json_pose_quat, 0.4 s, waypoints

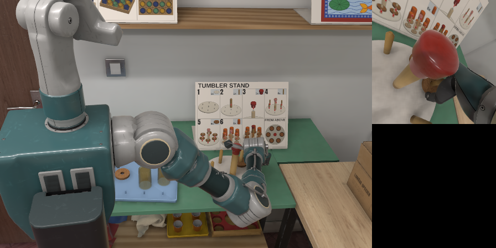R 429 -613 939, -3 -7 -100, 82 -58 2, 50, tips 15 13 124, 24 77 126, 6 78 125, -10 42 56, -22 41 51. Base. Camera -535 -111 1867, 81 -18 -56, -19 -98 4
{"arm": {"position": [0.429, -0.613, 0.939], "rotation": [0.025, 0.888, 0.459, -0.028], "gripper": 0.050, "thumb": [0.015, 0.013, 0.124], "index": [0.024, 0.077, 0.126], "middle": [0.006, 0.078, 0.125], "ring": [-0.010, 0.042, 0.056], "little": [-0.022, 0.041, 0.051]}, "base": [0.000, 0.000, 0.000]}

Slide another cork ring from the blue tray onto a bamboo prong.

{"arm": {"position": [0.429, -0.613, 0.930], "rotation": [0.026, 0.888, 0.459, -0.028], "gripper": 0.035, "thumb": [0.015, 0.014, 0.124]}}
